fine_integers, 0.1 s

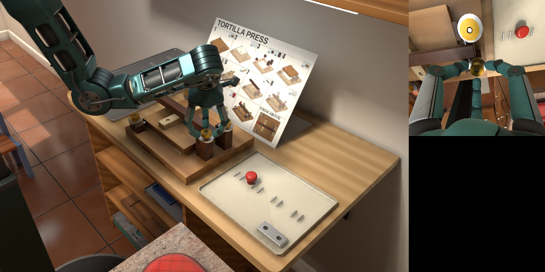R 401 -227 132, 0 0 -100, -69 -72 0, 37, tips 0 -27 153, 23 13 152, -23 13 153. Base. Camera -172 -780 723, 57 55 -61, 69 -72 -1
40091,-22688,13189,29102,-11754,18,3719,0,-2685,15284,2331,1346,15232,-2331,1346,15255,0,0,0

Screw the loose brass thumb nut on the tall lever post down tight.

40064,-22755,12731,29083,-11802,25,3716,0,-2662,15299,2343,1363,15221,-2346,1346,15251,5,0,4
